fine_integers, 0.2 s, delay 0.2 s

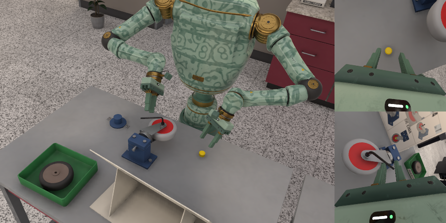R 481 -85 177, 74 25 -62, 67 -27 69, 23. L 437 169 82, 42 -28 -87, -54 -84 1, 50. Base. Camera 1335 371 966, -71 -31 -64, -44 89 6
48081,-8495,17662,19629,16703,11552,2297,43737,16884,8184,27787,-8161,7438,5010,0,0,0

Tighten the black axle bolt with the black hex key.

49221,-8072,17683,22915,14930,9239,1697,43734,16879,8183,27783,-8162,7436,5010,2,0,-1
